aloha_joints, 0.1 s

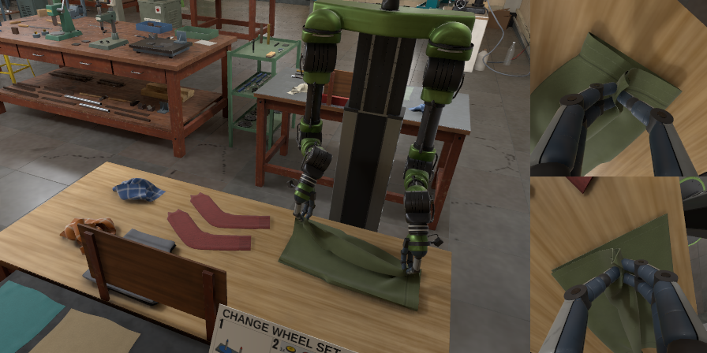R joints -20 -13 124 -25 -81 -141, 413 -144 894, -2 1 -100, -93 36 2, 0, tips 0 -6 146, 12 11 146, -12 11 147. L joints 1 -2 109 -15 -71 -156, 507 254 868, -2 -1 -100, 91 41 -2, 0, tips 0 6 145, 12 -10 146, -12 -9 147. Torso joints 662. Base. Camera 1612 141 1832, -80 -29 -53, -36 93 3
[0.014, -0.031, 1.902, -0.266, -1.241, -2.731, 0.00, 0.000, 0.006, 0.145, 0.012, -0.010, 0.146, -0.012, -0.009, 0.147, -0.356, -0.219, 2.164, -0.435, -1.415, -2.467, 0.00, 0.000, -0.006, 0.146, 0.012, 0.011, 0.146, -0.012, 0.011, 0.147, 0.662, 0.000, 0.000, 0.000]

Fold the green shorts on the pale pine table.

[0.016, -0.068, 1.891, -0.271, -1.195, -2.718, 0.00, 0.000, -0.023, 0.127, 0.012, 0.012, 0.135, -0.012, 0.015, 0.134, -0.386, -0.295, 2.134, -0.458, -1.332, -2.394, 0.00, 0.000, 0.023, 0.127, 0.012, -0.012, 0.136, -0.012, -0.014, 0.135, 0.662, 0.000, 0.000, 0.000]
